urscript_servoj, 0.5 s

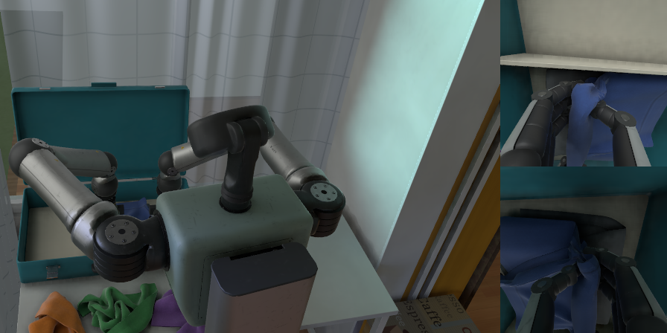R joints 94 4 -123 85 -58 2 -3, 535 -6 62, 8 -1 -100, -99 9 -8, 4, tips 0 -7 142, 23 8 144, 0 14 146, -23 8 145. L joints 98 28 -127 93 -53 1 -33, 564 180 68, 9 -2 -100, 99 -13 9, 4, tips 0 8 142, 23 -7 145, 0 -15 147, -23 -8 145. Torso joints 773. Base. Camera -697 394 1320, 71 -39 -59, -39 -91 13
servoj([1.6439, 0.0625, -2.1394, 1.4766, -1.0127, 0.0344, -0.0565]) # right
rq_move(248) # right
set_thumb([0.000, -0.007, 0.142]) # right
set_index([0.023, 0.008, 0.144]) # right
set_middle([0.000, 0.014, 0.146]) # right
set_ring([-0.023, 0.008, 0.145]) # right
servoj([1.7076, 0.4856, -2.2221, 1.6199, -0.9200, 0.0210, -0.5801]) # left
rq_move(246) # left
set_thumb([0.000, 0.008, 0.142]) # left
set_index([0.023, -0.007, 0.145]) # left
set_middle([0.000, -0.015, 0.147]) # left
set_ring([-0.023, -0.008, 0.145]) # left
set_torso([0.773])
set_base([0.000, 0.000, 0.0000])

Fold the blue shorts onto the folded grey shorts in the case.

servoj([1.6314, 0.0637, -2.1391, 1.4747, -1.0090, 0.0400, -0.0586]) # right
rq_move(255) # right
set_thumb([0.000, 0.013, 0.131]) # right
set_index([0.023, -0.002, 0.140]) # right
set_middle([0.000, -0.001, 0.140]) # right
set_ring([-0.023, -0.002, 0.140]) # right
servoj([1.6968, 0.4799, -2.2243, 1.6136, -0.9243, 0.0280, -0.5801]) # left
rq_move(255) # left
set_thumb([0.000, -0.013, 0.130]) # left
set_index([0.023, 0.001, 0.140]) # left
set_middle([0.000, 0.003, 0.140]) # left
set_ring([-0.023, 0.002, 0.140]) # left
set_base([0.000, 0.000, 0.0005])
